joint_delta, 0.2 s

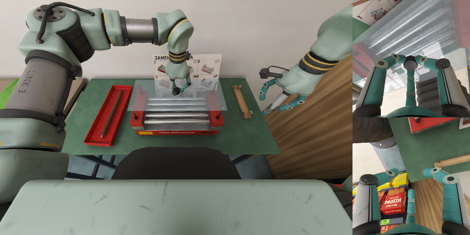R joints 127 69 -112 127 -109 113 -117, 358 -337 328, -1 1 -100, 71 -70 -1, 60, tips 0 -38 147, 33 19 147, -33 19 147. L joints 102 11 -99 89 -110 100 -44, 498 -7 266, 0 0 -100, 0 -100 0, 23, tips 0 18 145, 17 -11 146, -18 -12 146. Torso joints 436. Base. Head 0 57. Camera 96 -2 658, 54 0 -84, 0 -100 0

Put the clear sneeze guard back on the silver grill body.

R500500500500500500500499t500500500i500500500m500500500 L496494495491500503499506t500467477i459521464m541525462 B500500500 E500500
